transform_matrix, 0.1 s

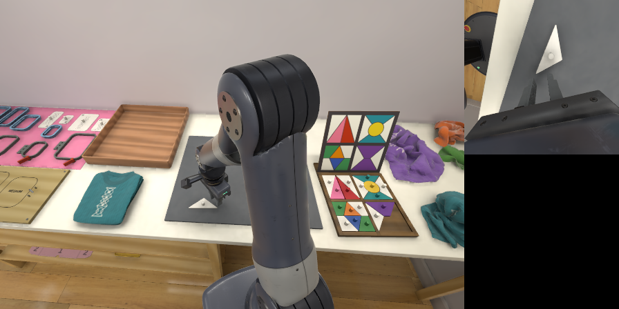R 407 76 53, 1 -1 -100, 92 38 1, 25. Base. Camera 18 131 690, 66 -19 -73, -28 -96 0
matrix: -0.384 0.923 0.009 0.407 0.923 0.384 -0.006 0.076 -0.009 0.006 -1.000 0.053; gripper: 0.025
base: 0.000 0.000 0.000

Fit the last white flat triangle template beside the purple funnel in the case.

matrix: -0.281 0.960 0.010 0.418 0.960 0.281 0.000 0.111 -0.003 0.010 -1.000 0.053
